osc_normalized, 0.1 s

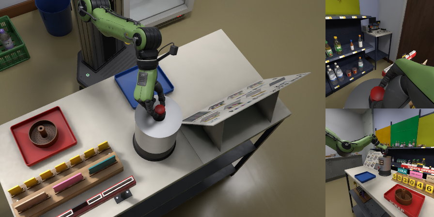R 650 -457 1114, 49 10 -86, 21 -98 0, 14, tips 15 27 124, 15 68 125, 7 45 63, -10 43 56. Base. Camera 919 -890 2058, -24 41 -88, 76 64 9

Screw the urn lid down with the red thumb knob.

[0.000, 0.000, 0.000, -0.001, -0.005, -0.007, 0.99, 0.000, 0.000, 0.000, 0.000, 0.000, 0.000, 0.000, 0.000, 0.000, 0.000, 0.000, 0.000, 0.000, 0.000, 0.000]
